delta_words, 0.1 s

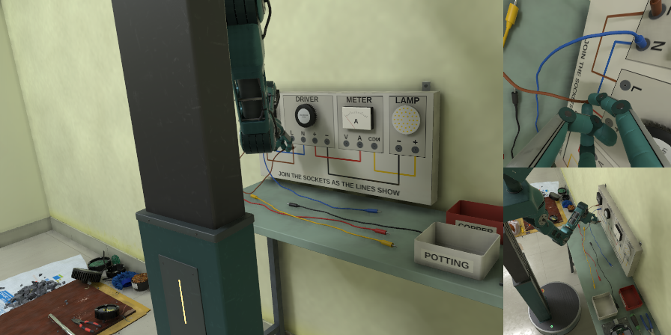R 83 337 1440, 43 71 56, 67 -67 33, 17, tips 0 29 106, 9 5 154, -9 5 154. Base. Camera 1357, -2 26 96, 100 9 0

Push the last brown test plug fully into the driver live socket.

R left 15 up 15 away 21 tipaway 1 ccw 7 tipleft 1 open 2t500500500i480488487m519489487 B500500500
